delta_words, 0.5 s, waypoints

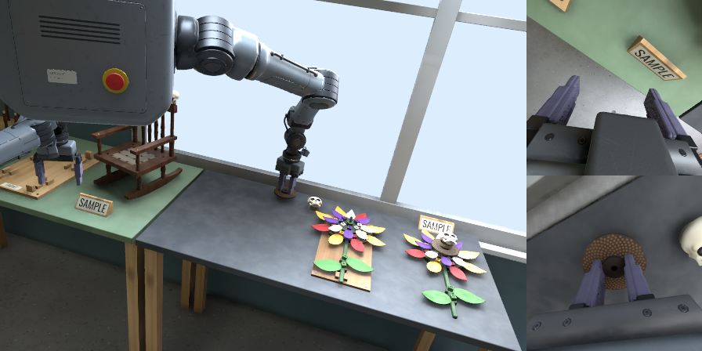R 176 696 1299, 0 100 0, 86 0 -51, 30. L -543 616 1046, 0 100 0, 98 0 17, 94. Base. Camera 739, 6 45 89, 99 -13 0

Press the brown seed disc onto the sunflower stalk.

R right 93 up 56 near 86 tipaway 0 close 30 L right 1 B500500500
